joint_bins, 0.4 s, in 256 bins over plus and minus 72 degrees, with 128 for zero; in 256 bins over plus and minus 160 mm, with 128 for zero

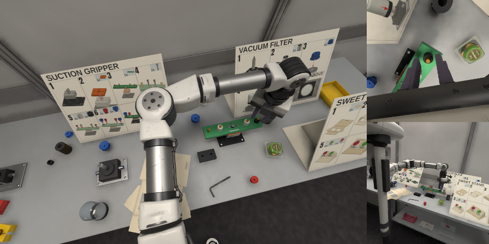R joints -1 97 86 94 83 94 131, 611 -387 112, 0 1 -100, -70 -71 -1, 29. Torso joints 605. Base. Camera 354 -57 655, 49 -7 -87, -21 -98 -4

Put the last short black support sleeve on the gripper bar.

119 134 121 134 121 133 115 88 128 128 128 128
